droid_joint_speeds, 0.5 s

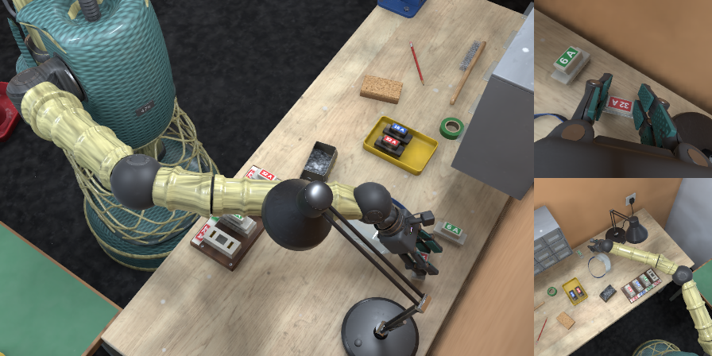R joints 108 2 68 55 101 46 25, 1047 204 940, 57 33 -75, 51 -86 0, 45. Torso joints 448. Camera 1232 -403 2148, -41 34 -85, 66 75 -3

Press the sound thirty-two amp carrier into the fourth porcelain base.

[0.20, -0.02, -0.15, 0.25, -0.30, -0.23, 0.62, 0.69, 0.000]
